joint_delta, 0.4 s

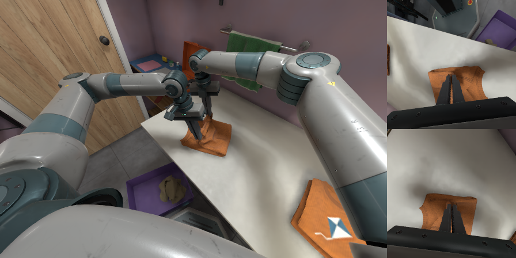R joints 97 -9 -104 63 -82 92 72, 632 105 100, -1 -23 -97, -3 -97 23, 4. L joints 79 46 -79 129 88 -78 80, 467 112 97, -1 -34 -94, 4 94 -34, 6. Torso joints 630. Base. Head 18 50. Camera 129 26 570, 61 20 -77, 31 -95 0

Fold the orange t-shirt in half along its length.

R545595533611524496515499 L590394495479551431598499 T499 B500500500
